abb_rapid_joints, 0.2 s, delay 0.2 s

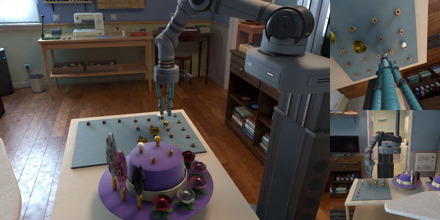R joints -58 111 69 75 -11 43 -89, 410 -222 848, 0 1 -100, 42 -91 -1, 25. Torso joints 861. Camera 652 831 1336, -20 -89 -41, -98 22 0
MoveAbsJ [-58.4,111.5,68.7,74.8,-10.9,42.9,-89.1], vmax, fine, tool0;
g_MoveTo 24.9;
Set_torso [861.3];

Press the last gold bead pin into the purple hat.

MoveAbsJ [-57.8,111.2,70.6,74.0,-10.8,41.1,-88.8], vmax, fine, tool0;
